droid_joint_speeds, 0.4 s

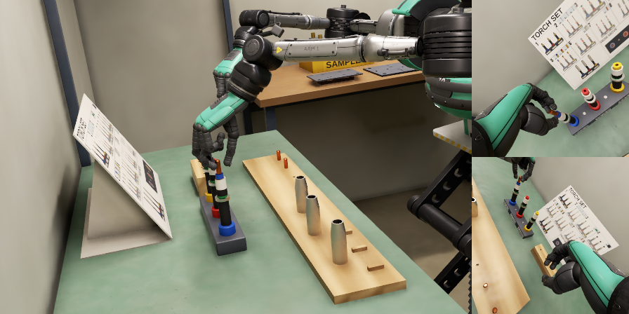R joints 101 73 -82 104 93 -64 1, 529 -288 183, 0 0 -100, 86 50 0, 17, tips 15 31 124, 24 63 126, 6 63 125, -10 40 66, -21 39 59. L joints 111 31 -101 80 76 -62 49, 644 92 168, 0 0 -100, -99 11 0, 12, tips 15 -33 124, 24 -60 125, 7 -61 125, -10 -40 66, -21 -39 59. Torso joints 250. Base. Camera 774 1107 519, -15 -93 -32, -97 20 -12

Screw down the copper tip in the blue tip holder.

[0.01, 0.00, 0.00, 0.01, 0.00, -0.01, 0.00, 0.82, 0.000, 0.000, 0.000, 0.000, 0.000, 0.000, 0.000, 0.000, 0.000, 0.000, 0.000, 0.000, 0.000, 0.000, 0.000, 0.05, -0.69, -0.16, -0.64, -0.07, -1.05, 1.70, 0.88, 0.000, -0.006, 0.000, 0.000, 0.005, 0.000, 0.000, 0.006, -0.001, 0.000, 0.000, 0.000, 0.000, 0.000, 0.000, -0.003, 0.000, 0.000, 0.002]
